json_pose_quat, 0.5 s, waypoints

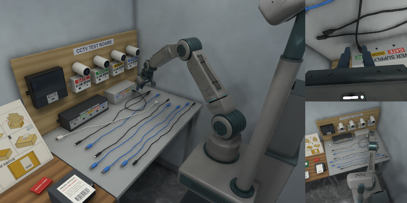R 721 -204 76, 47 -9 -88, 18 98 0, 27. Base. Camera -84 785 717, 49 -71 -51, -81 -59 3
{"arm": {"position": [0.721, -0.204, 0.076], "rotation": [0.249, 0.089, 0.964, -0.025], "gripper": 0.027}, "base": [0.000, 0.000, 0.000]}

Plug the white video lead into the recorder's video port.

{"arm": {"position": [0.675, -0.202, 0.074], "rotation": [0.223, 0.299, 0.925, -0.070], "gripper": 0.028}}
